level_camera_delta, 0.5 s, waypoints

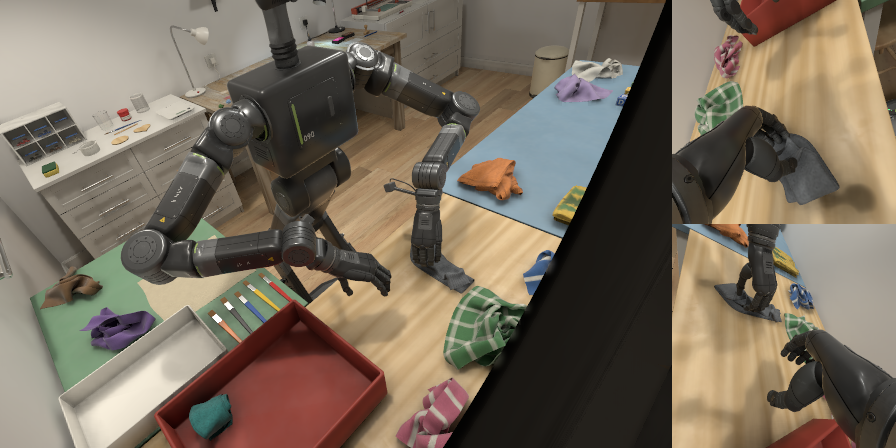R -52 701 594, 5 100 0, 99 -5 14, 59, tips 15 10 124, 21 84 125, 4 84 125, -13 85 122, -27 87 110. L 106 785 763, 5 99 15, 29 -15 95, 32, tips 15 -23 124, 21 -70 125, 4 -70 125, -13 -71 122, -27 -73 109. Base. Camera 1619, -11 64 76, 99 17 0

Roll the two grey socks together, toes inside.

R500500500500500500499t500500500i500500500m500500500r500500500l500500500 L500483497488500504500t500500500i500500500m500500500r500500500l500500500 B500500500
